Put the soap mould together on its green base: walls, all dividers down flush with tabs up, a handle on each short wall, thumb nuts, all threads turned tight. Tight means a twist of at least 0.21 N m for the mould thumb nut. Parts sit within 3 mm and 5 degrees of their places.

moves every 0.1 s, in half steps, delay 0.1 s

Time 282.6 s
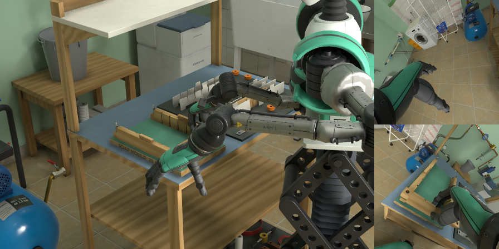C527 R501726672502600503425499566015t515531624i524561625m506561626r490543556l478542551e592708688 L485686535499600500598501478096t515512623i521394624m504394625r487393622l472396602e589633502

R490498513497504506500
R492500511e499498516
R497504506e496498521
R500506500e494496523
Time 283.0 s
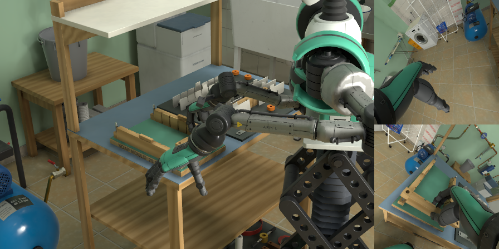C527 R500726674499600502426498568015t515531624i524561625m506561626r490543556l478542551e592708689 L485686535499600500598501478096t515512623i521394624m504394625r487393622l472396602e589633502

R500506500e496498518
R500506500e497498511
R500506500e501500507
R500506500e500498508
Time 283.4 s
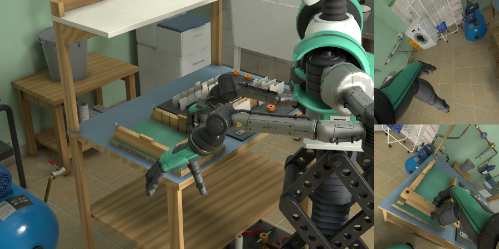C527 R500728674499600502426498568015t515531624i524561625m506561626r490543556l478542551e591707693 L485687535499600500598501478096t515512623i521394624m504394625r487393622l472396602e589633502

R500506500e499498513
Re499498510
hold
hold
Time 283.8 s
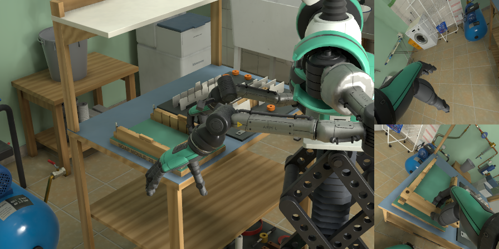C527 R500729674499600502426498568015t515531624i524561625m506561626r490543556l478542551e591707695 L485686535499600500598501478096t515512623i521394624m504394625r487393622l472396602e589633502

R501502499
R503506500499500501500
R501506501
R500502506
hold
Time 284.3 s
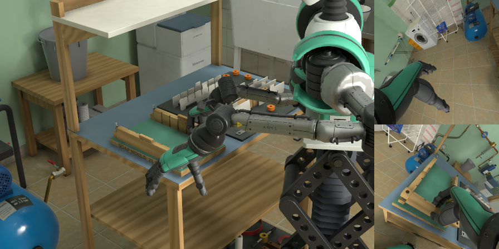C527 R500730674499600501426498568015t515531624i524561625m506561626r490543556l478542551e591707695 L485686535499600500598501478096t515512623i521394624m504394625r487393622l472396602e589633502

R501500499
R501500496
R501502493
hold
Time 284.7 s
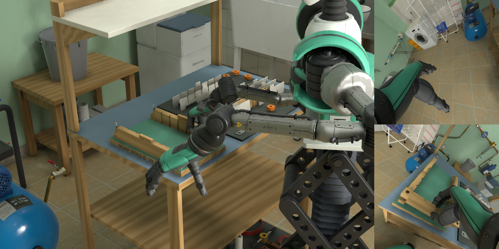C527 R500730674499600501426498568015t515531624i524561625m506561626r490543556l478542551e592707695 L485686535499600500598501478096t515512623i521394624m504394625r487393622l472396602e589633502

R500500500t500516495i498491497m500491496
R501500504
R501500507
hold
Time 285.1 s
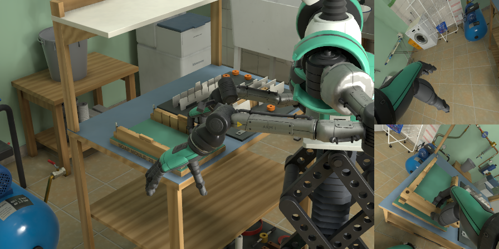C527 R500731674499600501426498568015t515531624i523561625m506561626r490543556l478542551e592707695 L485686535499600500598501478096t515512623i521394624m504394625r487393622l472396602e589633502

R500500500
R501500496
R501498493
hold
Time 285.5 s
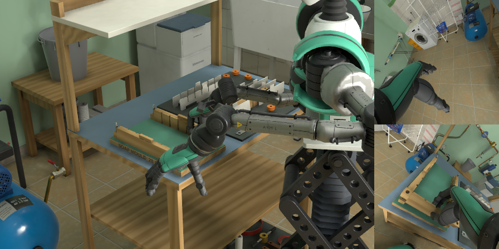C527 R500731674499600501426498568015t515531624i523561625m506561626r490543556l478542551e592707695 L485686535499600500598501478096t515512623i521394624m504394625r487393622l472396602e589633502

R500500500
R500500503
R501500507
hold
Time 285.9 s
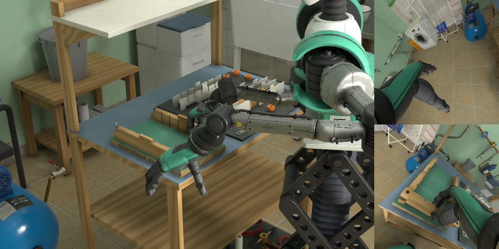C527 R500731674499600501426498568015t514531624i523561625m506561626r490543556l478542551e592707695 L485686535499600500598501478096t515512623i521394624m504394625r487393622l472396602e589633502

R500500500
R500500497
R500500494
hold
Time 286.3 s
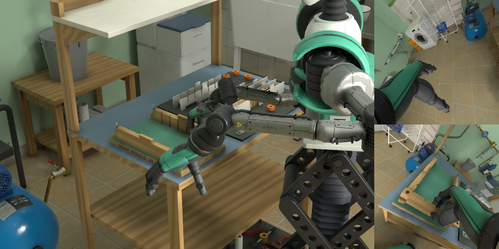C527 R500731674499600501426498568015t515531624i523561625m506561625r490543556l478542551e592707695 L485686535499600500598501478096t515512623i521394624m504394625r487393622l472396602e589633502

R500498500
R501500504
R501500507
hold
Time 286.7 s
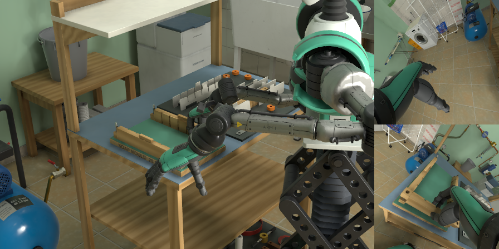C527 R500731674499600501426498568015t514531624i523561625m506561626r490543556l478542551e592707695 L485686535499600500598501478096t515512623i521394624m504394625r487393622l472396602e589633502

R500500500
hold
R501502499
hold
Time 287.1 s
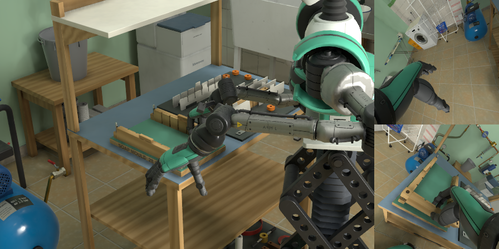C527 R500731674499600501426498568015t515531624i523561625m506561625r490543556l478542551e592707695 L485686535499600500598501478096t515512623i521394624m504394625r487393622l472396602e589633502

hold
hold
R500510500501498501500
R501518499
